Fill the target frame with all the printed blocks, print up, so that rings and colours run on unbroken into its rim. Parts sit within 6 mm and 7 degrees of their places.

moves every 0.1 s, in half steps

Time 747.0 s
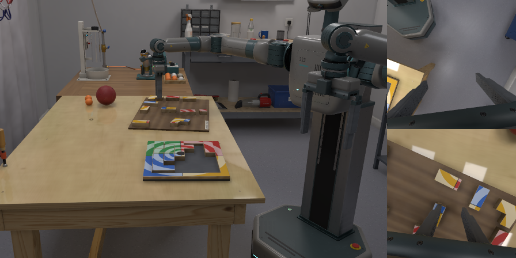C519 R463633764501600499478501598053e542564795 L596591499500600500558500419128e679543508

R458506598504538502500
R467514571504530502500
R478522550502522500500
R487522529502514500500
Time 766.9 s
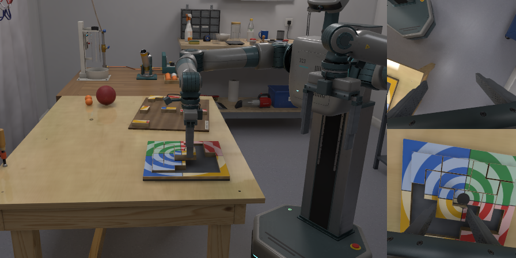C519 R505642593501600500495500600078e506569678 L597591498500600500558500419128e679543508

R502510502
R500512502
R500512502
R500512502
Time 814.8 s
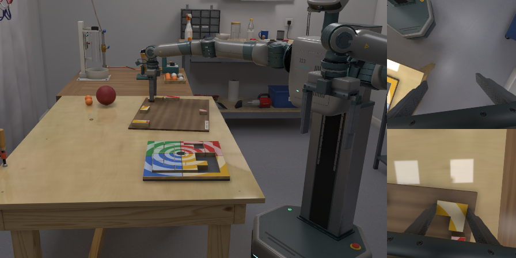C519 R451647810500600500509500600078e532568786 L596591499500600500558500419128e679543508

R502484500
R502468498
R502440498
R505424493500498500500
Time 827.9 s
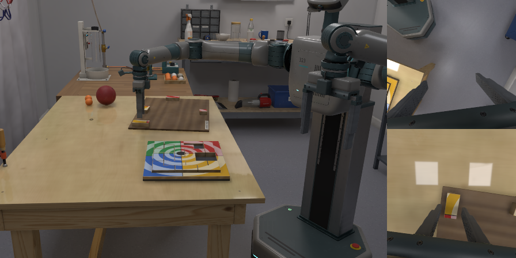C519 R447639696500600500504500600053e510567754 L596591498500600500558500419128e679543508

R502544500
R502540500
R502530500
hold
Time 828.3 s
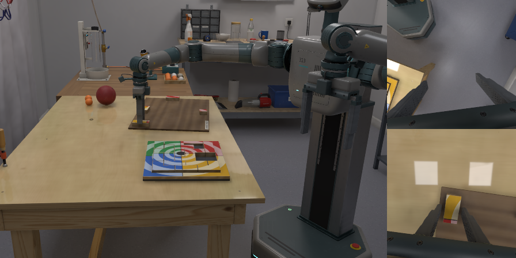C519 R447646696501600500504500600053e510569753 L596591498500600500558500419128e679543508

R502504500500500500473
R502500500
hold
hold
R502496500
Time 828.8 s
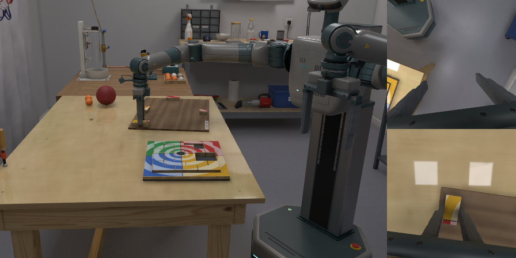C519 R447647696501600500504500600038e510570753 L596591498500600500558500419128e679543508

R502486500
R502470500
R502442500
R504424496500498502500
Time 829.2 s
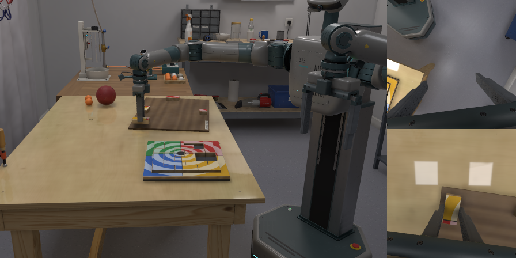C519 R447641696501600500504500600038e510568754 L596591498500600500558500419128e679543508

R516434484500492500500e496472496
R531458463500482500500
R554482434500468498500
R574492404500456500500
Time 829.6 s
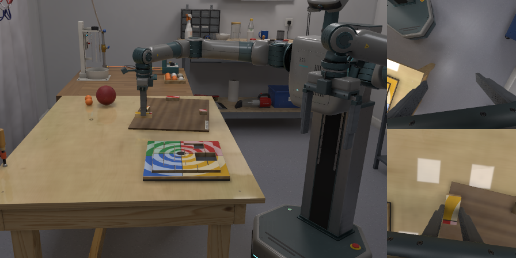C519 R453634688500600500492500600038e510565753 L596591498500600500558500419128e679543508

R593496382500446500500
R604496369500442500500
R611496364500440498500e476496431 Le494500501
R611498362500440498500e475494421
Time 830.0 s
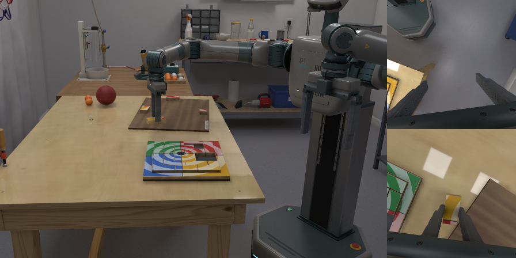C519 R470634666500600501459499591038e507565745 L596591498500600500558500419128e679543508

R611498362498440498500
R611498362498440498500
R611498362498440498500
R611498362498440500500
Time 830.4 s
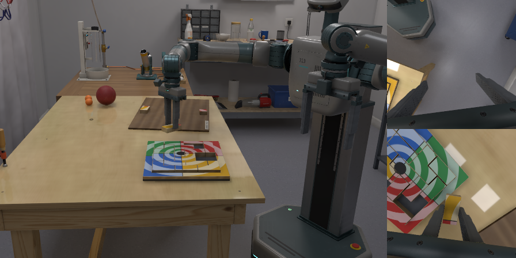C519 R489634643500600501430500571038e502564729 L596591498500600500558500419128e679543508

R609498362498440500500e487500372
R609498364498440500500e494496364 Le496496502
R609496366500440500500
R606498368500440500500
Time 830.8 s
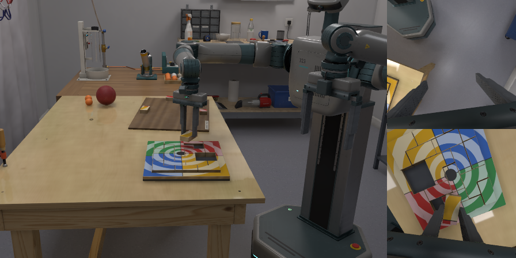C519 R507634619500600501409500542038e501564707 L596591498500600500558500419128e679542509

R599496377498440500500
R590498388498442498500
R575504408498446500500
R561512425498452500500
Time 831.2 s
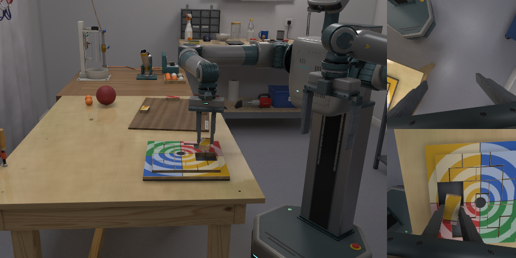C519 R522635600500600501400500510038e504564685 L597591498500600500558500419128e679542509

R542524449498464500500
R530532465498474500500
R516528484
R509520493498492500500
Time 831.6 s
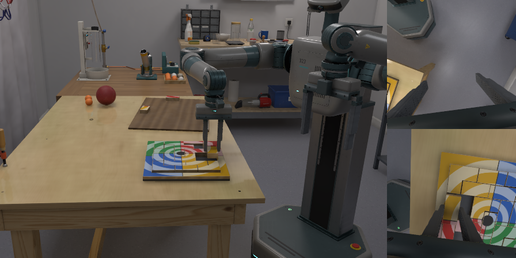C519 R527640594500600500400500495038e507567677 L596591498500600500558500419128e679542509

hold
hold
R500500502500500500500
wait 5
R499498506
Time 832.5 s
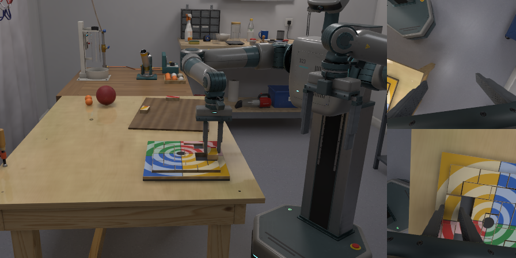C519 R527641594500600500400500494038e507568677 L597591498500600500558500419128e679542509

hold
hold
hold
R502498502
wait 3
R500500502
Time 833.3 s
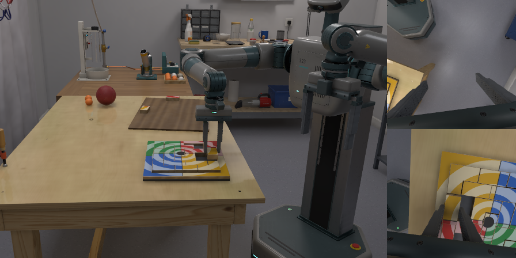C519 R527641594500600500400500494038e506568677 L597591498500600500558500419128e679542509

R500502502
R500508502
R500510502
R500512502
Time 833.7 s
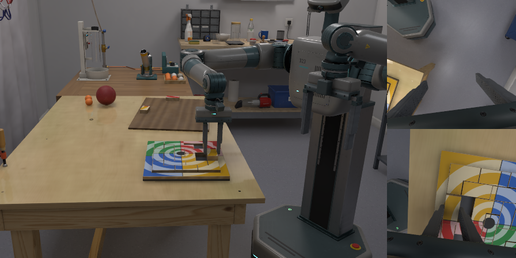C519 R527642594500600500400500494038e507569677 L597591498500600500558500419128e679542509

R502512502
R502512502
R502510502
R500510502
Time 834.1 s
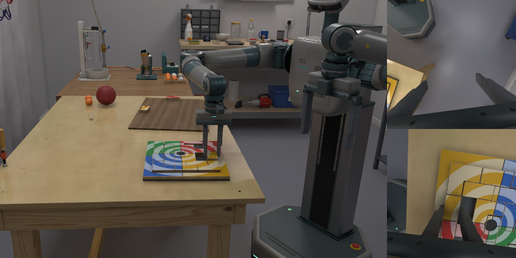C519 R527645594500600500400500494038e507570677 L597591498500600500558500419128e679542509

R500510502
R500512502
R500510502
hold
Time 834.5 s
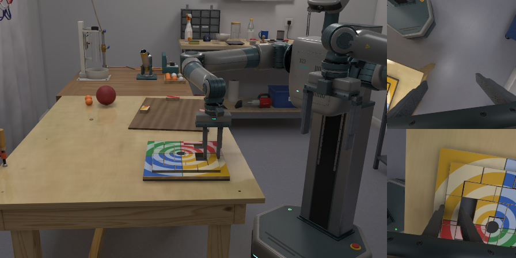C519 R527647594500600500400500494038e507572677 L597591498500600500558500419128e679542509

hold
hold
R502500504500500500510
R502500504500500500506
hold
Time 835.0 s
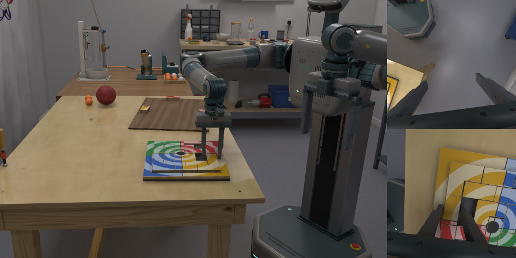C519 R527647594500600500400500494044e507572677 L597591498500600500558500419128e679542509

R500498502
R500490502
R500478502
R500454504
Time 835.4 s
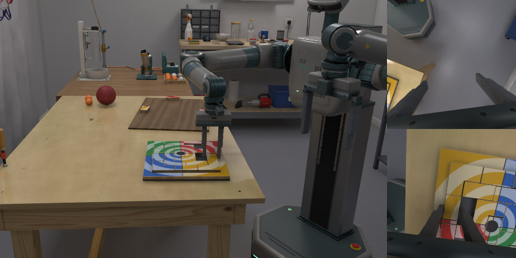C519 R527645594500600500400500494044e507571677 L597591498500600500558500419128e679542509

R497428508
R489420523500500500509e493450521 Le492500499
R478436548 Le492510497
R462462580500502500500
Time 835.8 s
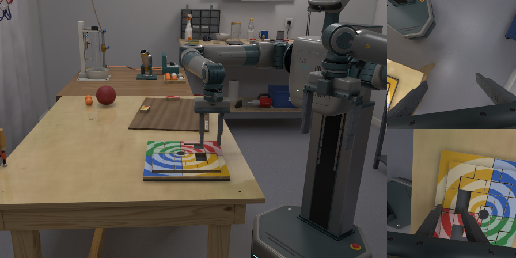C519 R524634599500600500400500494053e505564680 L597591498500600500558500419128e679542509

R444484612
R432494635500504500500
R426498650500504500500
R425498654500504498500
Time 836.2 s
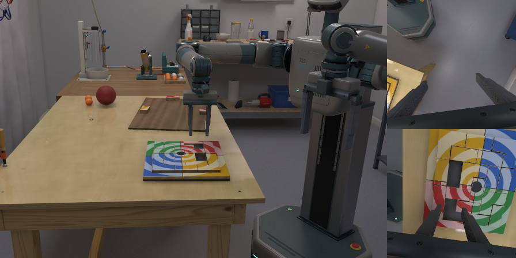C519 R514633618500600500400500496053e501563702 L596591498500600500558500419128e679543508

R425498656500504498500
R423498656502504498500e510502652
R423500658502504500500e521498647
R423500658502504500500
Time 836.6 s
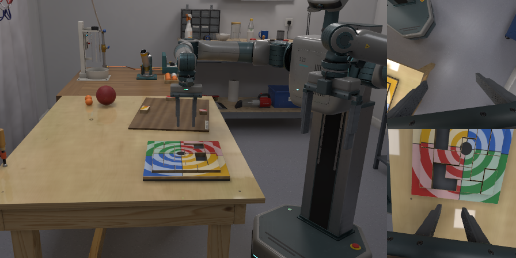C519 R500632647500600499400500498053e503563729 L596591498500600500558500419128e679543508

R425500658502504500500
R423498656502504500500
R423498654502504500500
R423500656500504500500
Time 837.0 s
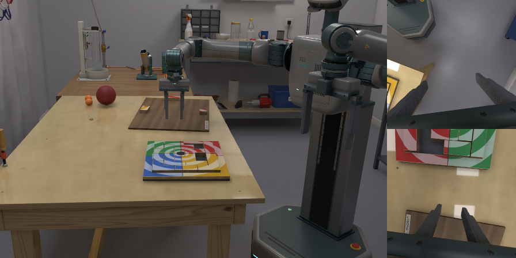C519 R488632670501600500400501500053e509564753 L596591498500600500558500419128e679543508

R425500656500504500500
R425498656500504500500
R425498656502504502500
R423498656502504502500
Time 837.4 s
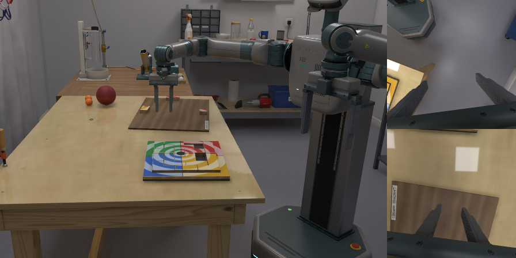C519 R475633697501600499400501503053e519565770 L596591498500600500558500419128e679543508

R423498656502504502500
R423498654502506500500
R426498652
R428498649502504500500
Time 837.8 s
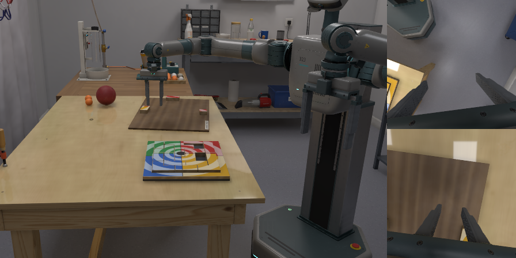C519 R460633726501600500400501506053e525565779 L596591498500600500558500419128e679543508

R431498641502504502500
R439500626502504502500
R447502607502504502500
R458510582
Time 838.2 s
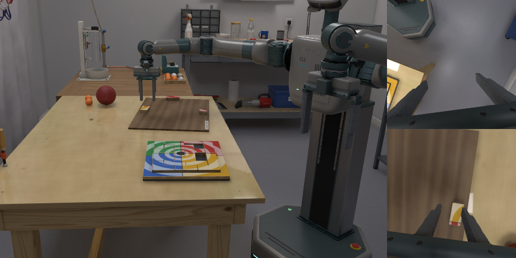C519 R450633745501600499400501508053e527565781 L596591499500600500558500419128e679543508

R469520559502502502500
R479524538
R489520521
R497512510
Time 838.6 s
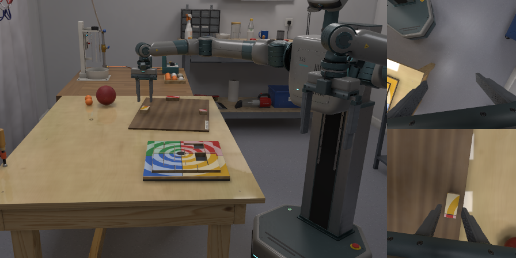C519 R446637754501600500400501508053e526566780 L596591498500600500558500419128e679543508

hold
hold
R502498500
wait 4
R504496496
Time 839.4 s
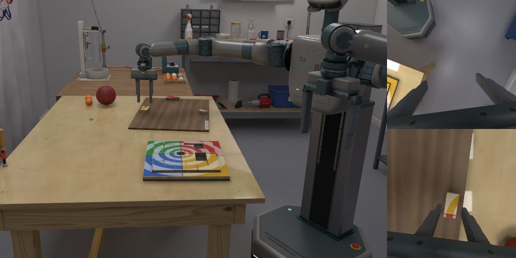C519 R445638754500600500400500508053e526566780 L596591498500600500558500419128e679543508

hold
hold
hold
R502506500
R502518500500502500500
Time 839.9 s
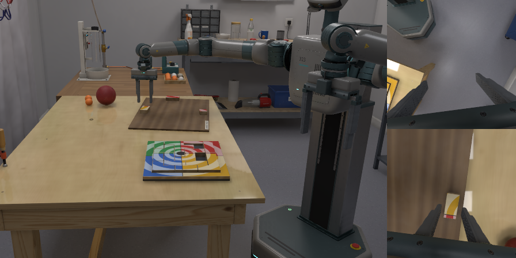C519 R446638754500600500400500508053e526566780 L596591498500600500558500419128e679543508

R504530500
R502538500
R502534500
R502526500
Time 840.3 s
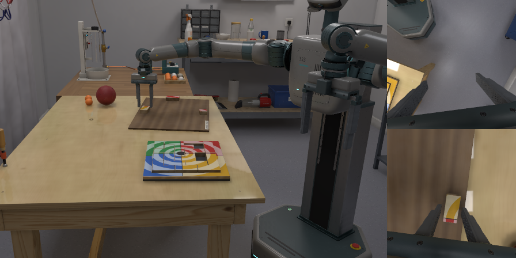C519 R446645754501600500400501509053e526568780 L596591498500600500558500419128e679543508

hold
R502504500500500500473
hold
hold
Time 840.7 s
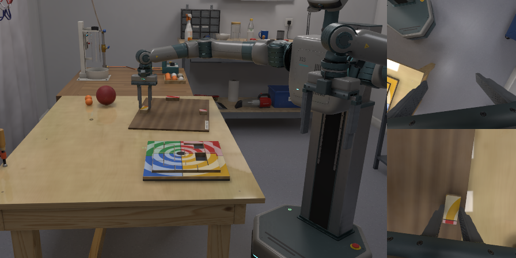C519 R446646754501600500400501509038e526568780 L596591498500600500558500419128e679543508

hold
R502494498
R502484498
R502468498
R504446500
R504430496
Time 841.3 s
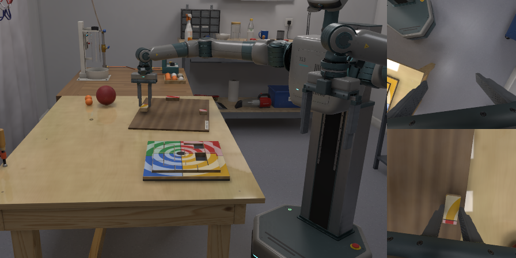C519 R446642754501600500400501509038e526568780 L596591498500600500558500419128e679543508

R512440481
R521462460
R535484428500498500500
R546494399500496500500
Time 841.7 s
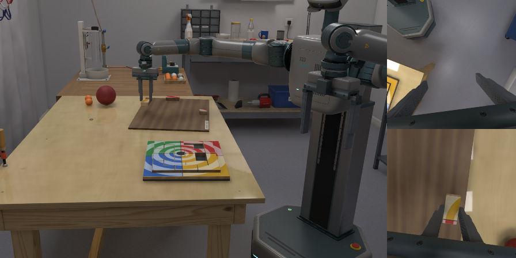C519 R447635750500600500400500509038e527566781 L596591499500600500558500419128e679543508

R557496374
R565496359498496500500
R568496351498496500500e475500471
R568496349e468500460
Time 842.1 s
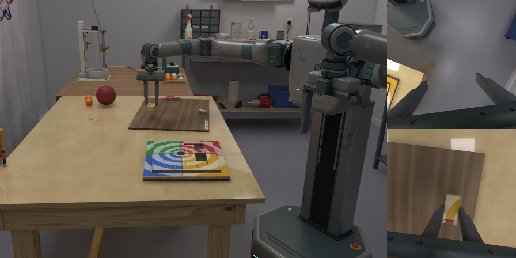C519 R458634726500600501400500507038e525567779 L596591498500600500558500419128e679543508

R568496349498496498500e462500449
R568498349498496498500
R568498349
R568498349498496500500
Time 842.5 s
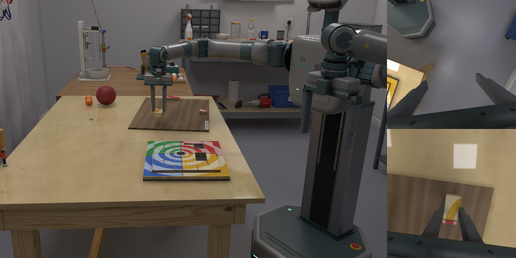C519 R469634700500600501400500505038e518567770 L596591498500600500558500419128e679543508

R570496349498496500500
R570496349498494500500
R568498351e450504393
R568498351500496500500
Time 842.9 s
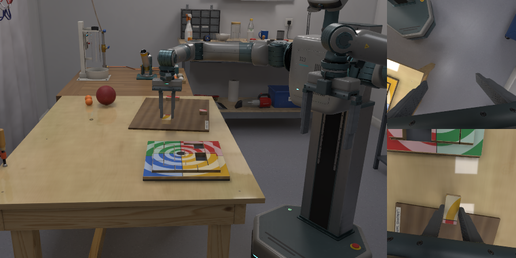C519 R481634675500600500400500502038e510569755 L596591498500600500558500419128e679543508

R568498351500496500500
R568496351
R568498353498496500500
R568498353498496500500e475502358
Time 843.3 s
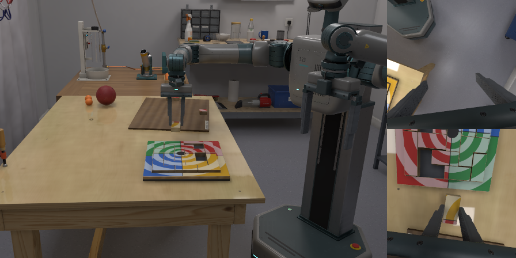C519 R492634649500600501400500500038e503569733 L596591498500600500558500419128e679543508

R568498353498496500500
R568496351498496500500
R566496353498496500500
R565498357498496500500
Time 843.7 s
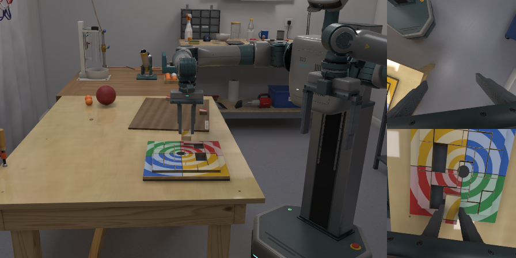C519 R503634624501600501400501498038e501570708 L596591498500600500558500419128e679543508

R560498366498496502500
R557498380498496502500
R546502401498496502500
R538506420
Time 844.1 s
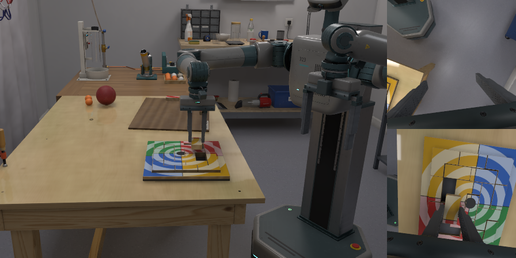C519 R513634602500600500400500496038e504570687 L597591498500600500558500419128e679543508

R527518445500498500500
R518526464500498500500
R510526481
R505518493
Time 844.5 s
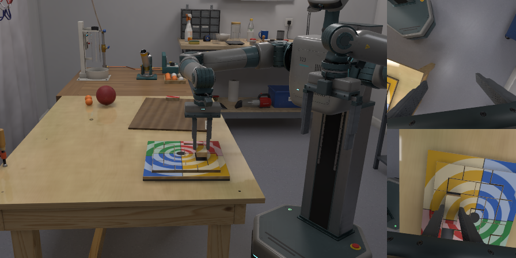C519 R517638594500600501400500494038e506572678 L597591498500600500558500419128e679543508

R502508498
hold
hold
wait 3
R499498506
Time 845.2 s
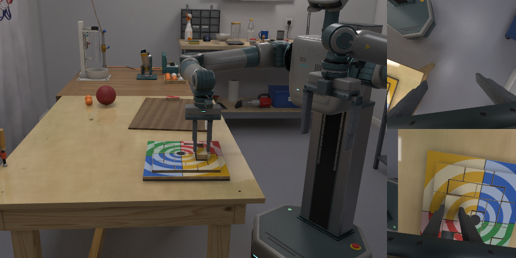C519 R517639593500600500400500494038e507573678 L597591498500600500558500419128e679543508

hold
hold
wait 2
R502500502
R500500502
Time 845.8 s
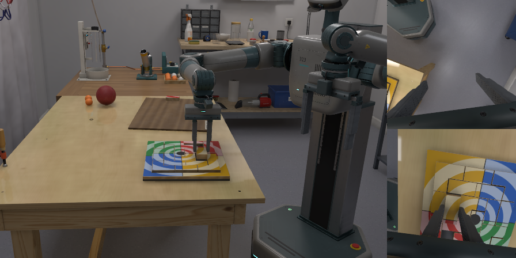C519 R517639594500600500400500494038e507573678 L597591498500600500558500419128e679543508

R500504502
R500506502
R500510502
R500512502
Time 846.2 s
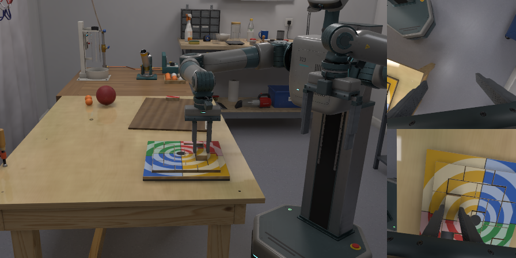C519 R517641594500600500400500494038e507574678 L597591498500600500558500419128e679543508

R500512502
R500512502
R502512502
R502512502
